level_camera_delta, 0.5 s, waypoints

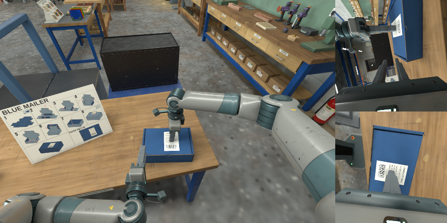R 21 671 450, -6 100 -7, -3 7 100, 0. L -107 612 344, -2 27 96, 1 96 -27, 30. Base. Head 0 46. Camera 767, 0 72 69, 100 0 0

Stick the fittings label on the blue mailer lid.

R500487476 L478495499500500500500 B500500500
